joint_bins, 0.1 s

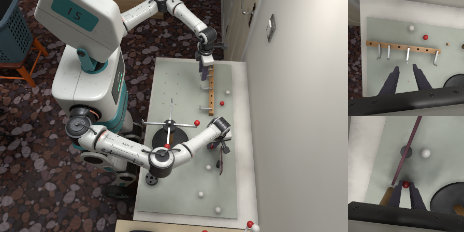R joints 88 21 -104 67 -81 72 -61, 559 -118 34, -2 10 -99, -97 -24 0, 23. L joints 101 43 -99 92 -82 88 -117, 500 223 158, 0 -1 -100, 25 -97 1, 44. Torso joints 377. Base. Camera 414 -648 1235, -4 50 -87, 100 6 0

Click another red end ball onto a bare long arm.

129 128 128 128 128 129 127 0 128 128 128 128 128 128 128 87 128 128 128 128
